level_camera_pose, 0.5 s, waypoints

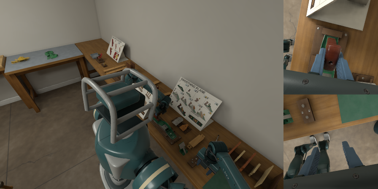R 337 784 308, -1 100 0, 56 0 -83, 50. L 141 871 777, -18 95 26, 82 0 57, 23. Base. Camera 1826, 0 65 76, 100 0 0
R584696327499600500556500417050 L535718444482595526582500557023 B500500500

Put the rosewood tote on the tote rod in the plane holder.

R584696327499600500555500417050 L535720445482595526582500557000
